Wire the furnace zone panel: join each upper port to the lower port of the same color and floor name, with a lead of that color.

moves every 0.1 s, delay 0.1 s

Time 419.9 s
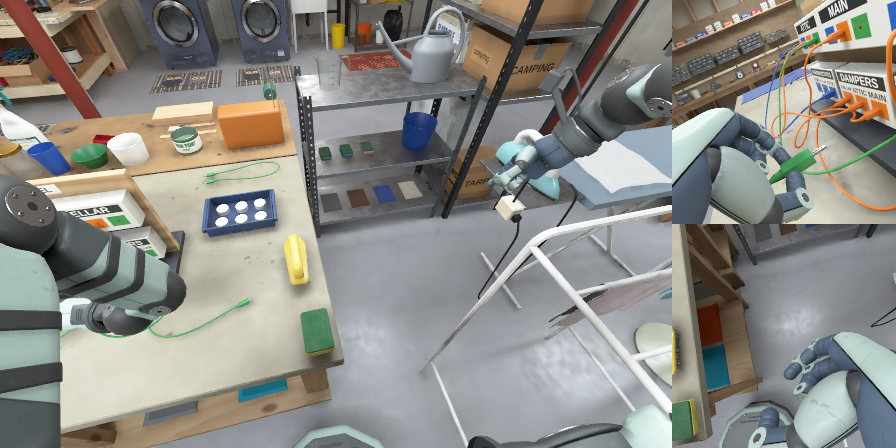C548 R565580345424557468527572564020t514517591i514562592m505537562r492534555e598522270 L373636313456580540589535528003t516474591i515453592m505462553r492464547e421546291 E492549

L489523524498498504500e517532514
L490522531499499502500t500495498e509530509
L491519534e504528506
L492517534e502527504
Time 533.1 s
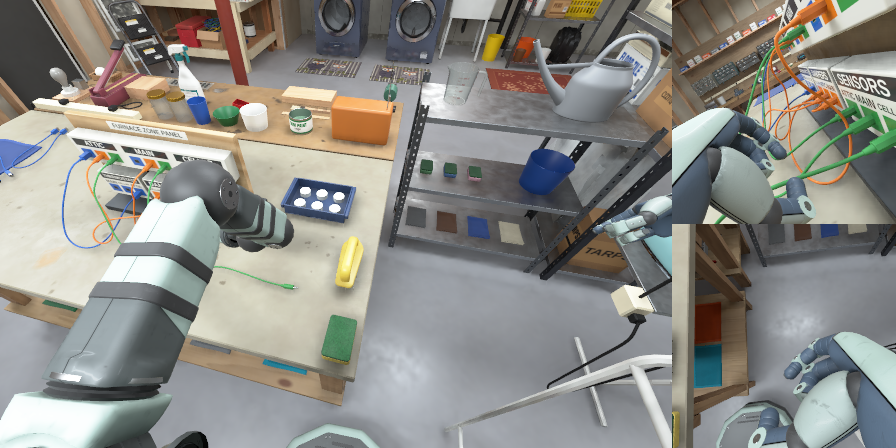C548 R597581319419558493546572552020t514517590i514562591m505537563r492534555e589513249 L417643370468582547591541491011t514478590i514443591m506464562r492466555e455561316 E510549

L504499478498509498500t499505500i499495500
L510502490497512497500
L514503499497515496500t500503500
L517504504497517495500i500499500
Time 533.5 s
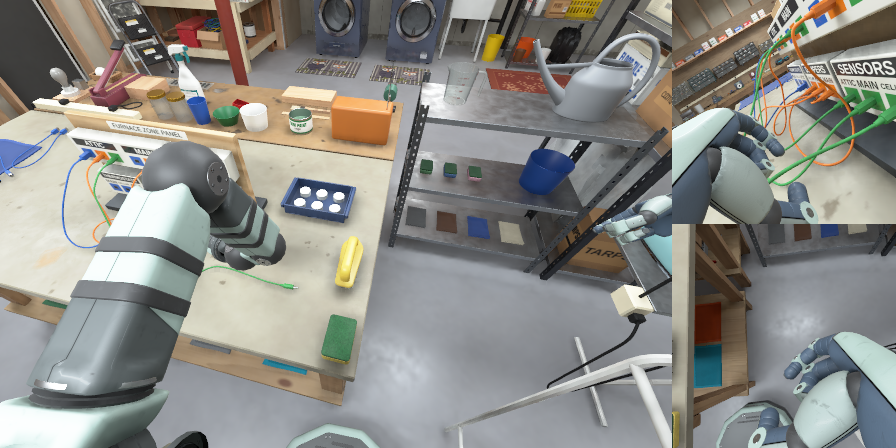C548 R597581319419558493546572552020t514517590i514562591m505537563r492534555e589513249 L421642363478585548590537476018t513482590i514439591m506464562r492466555e454553315 E510549

L518504505497518495500
L518504505497518495500
L517504502496517495500
L516504499496517496500
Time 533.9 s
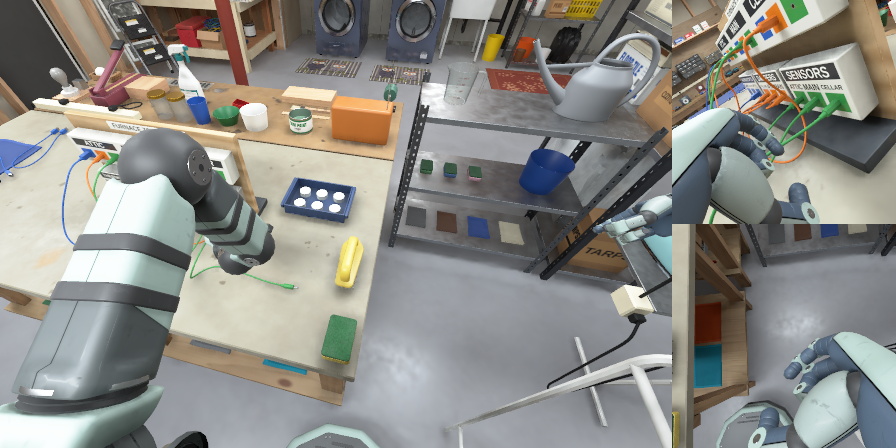C548 R597581319419558493546572552020t514517590i514562591m505537563r492534555e589513249 L430645365497588548582529451019t514482590i514438591m506464562r492466555e451548313 E510549

L516504496497518496500
L516505494497518495500
L516504492497518495500
L515504491496518495500
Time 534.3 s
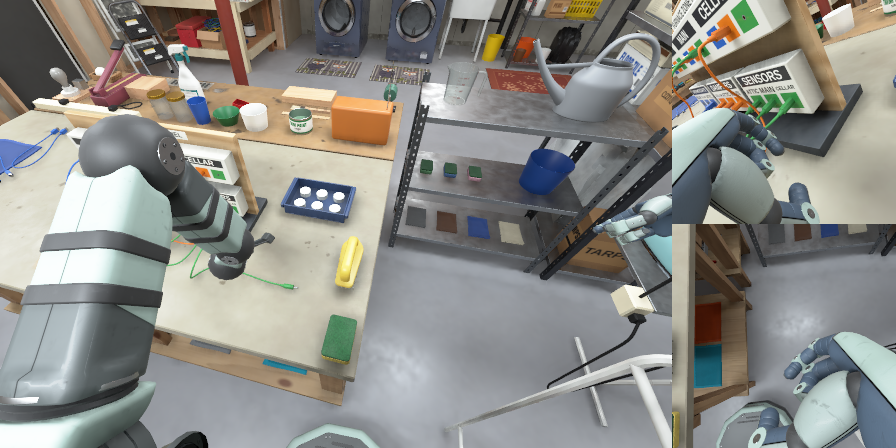C548 R597581319419558493546572552020t514517590i514562591m505537563r492534555e589513249 L438647364515590542567522429019t514483590i514438591m506464562r492466555e445544311 E510549

L516504492496517495500
L516504492497517495500
L517504492497518495500
L517504491496518495500
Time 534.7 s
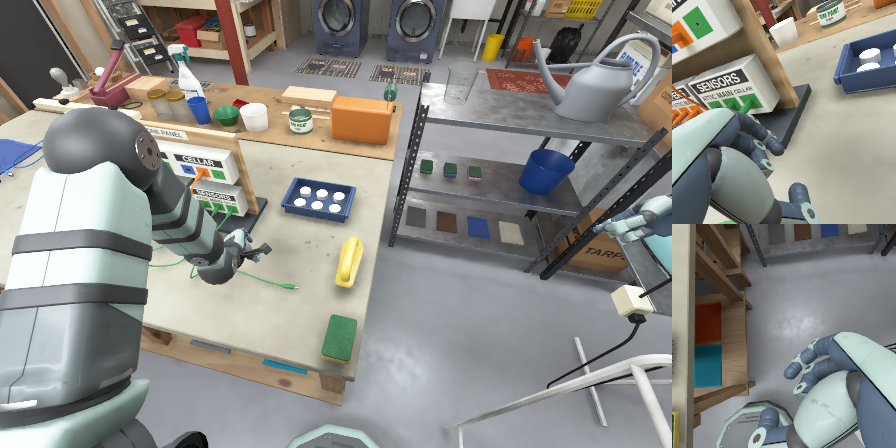C548 R597581319419558493546572552020t514517590i514562591m505537563r492534555e589513249 L446649360531590531547514413019t514483590i514438591m506464562r492466555e440541310 E510549

L516505488496518495500
L515504484497518494500
L515504481497518494500
L515504479497519495500
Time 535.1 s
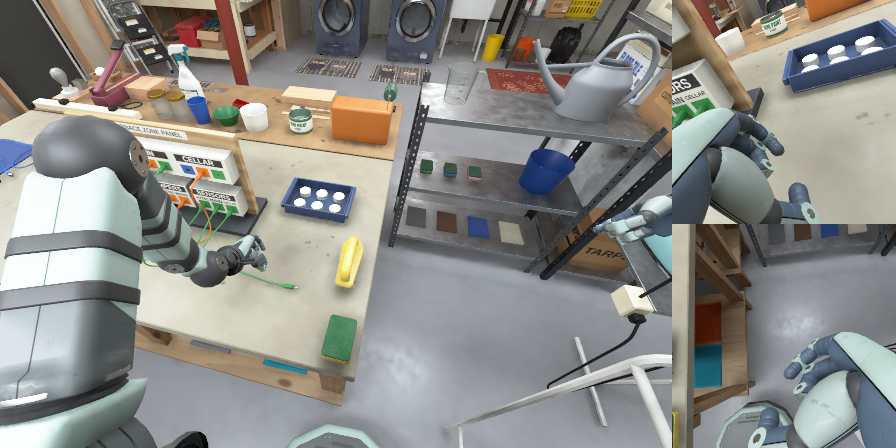C548 R597581319419558493546572552020t514517590i514562591m505537563r492534555e589513249 L453651354544588516522507403019t514483590i514438591m506464562r492466555e435543310 E510549

L515504479497519495500
L515505479497518495500
L513508480497515495500
L511511483497513496500
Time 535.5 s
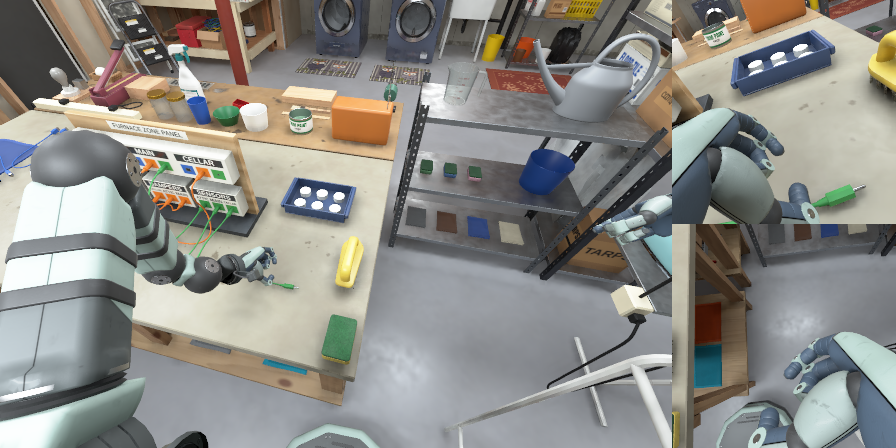C548 R597581319419558493546572552020t514517590i514562591m505537563r492534555e589513250 L460653345552585499495502400019t514483590i514438591m506464562r492466555e430548311 E510549

L508513488498510497500
L505514492499506498500
L502513495
L500510497
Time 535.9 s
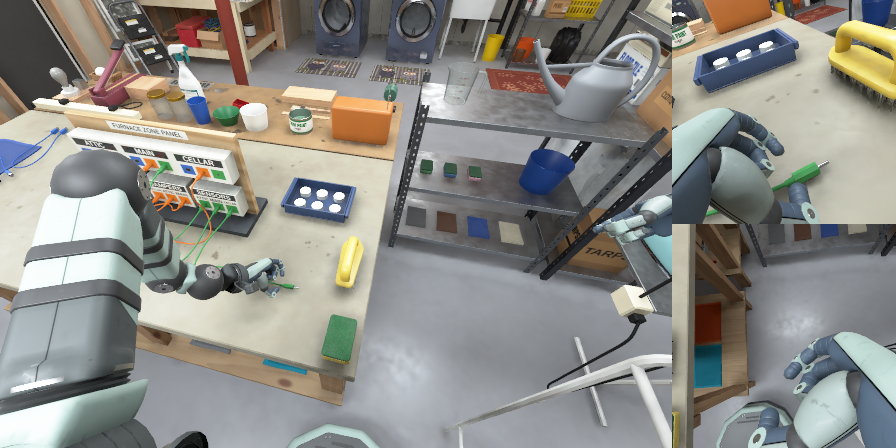C548 R597581319419558493546572552020t514517590i514562591m505537563r492534555e589513249 L464659340555583490483499402019t514483590i514438591m506464562r492466555e429555313 E510549

L500505499
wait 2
Lt500498500i500502500
L499500500t500499500i500501500
L500501501t500495499i500504499m500500499r500500499
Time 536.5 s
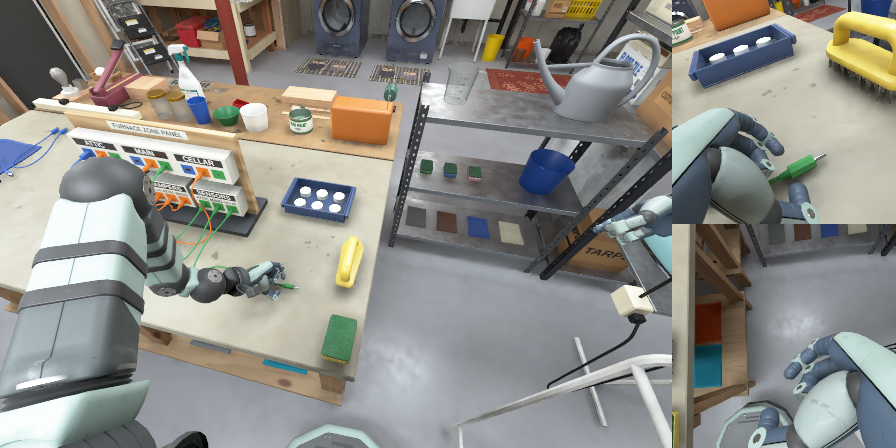C548 R597581319419558493546572552020t514517590i514562591m505537563r492534555e589513249 L464661340555583490483500402018t514482590i514439591m506464562r492466555e429558314 E510549

L501502501t500499500i500501500m500499500r500500501
L501502502t500497499i500504499m500500499r500500499
L502503502501501501500t500501501i500500501m500500501r500500501
L502503502
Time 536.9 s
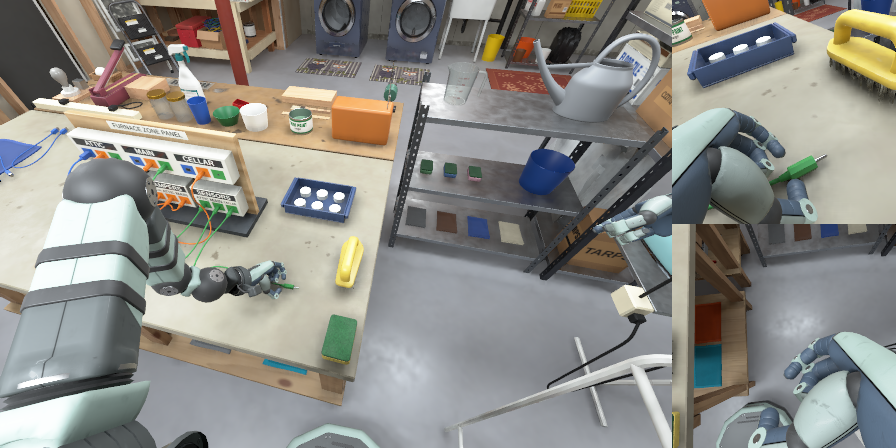C548 R597581319419558493546572552020t514517590i514562591m505537563r492534555e589513249 L464662341555583490483500402014t514479590i514442591m506463562r492466555e429559314 E510549

L502503502
L502502503i500499500
L501502503
L501503502500500501500
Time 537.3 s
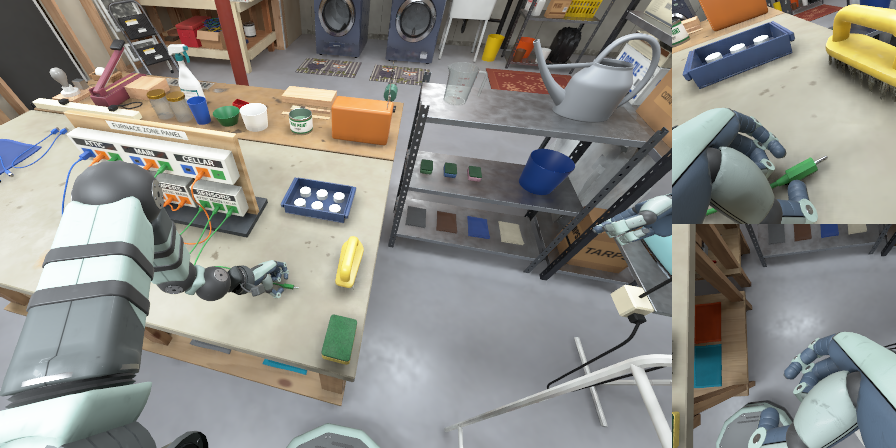C548 R597581319419558493546572552020t514517590i514562591m505537563r492534555e589513249 L465663342554584490482500402015t514480591i514441592m506464563r492466556e430560314 E510549

L501504500
L500504500
L499505500
L499505499
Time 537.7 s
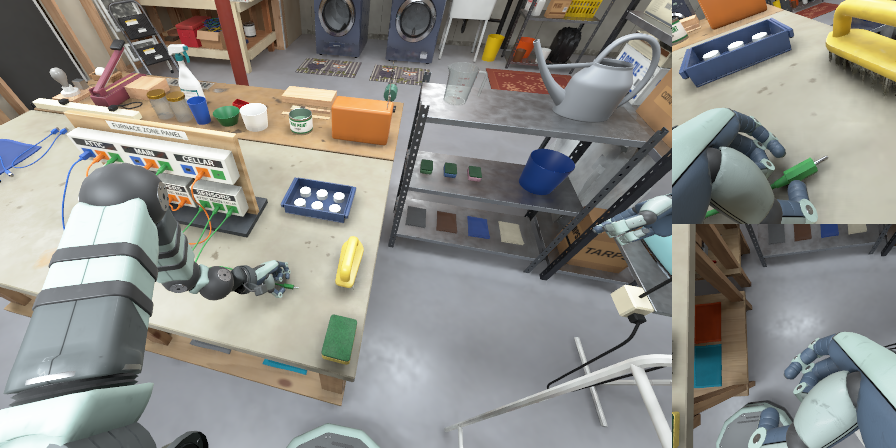C548 R597581319419558493546572552020t514517590i514562591m505537563r492534555e589513249 L466665343553584490482500402015t514480591i514441592m506464563r492466556e431562315 E510549

L500504499
L500504499
L500503499
L499502499
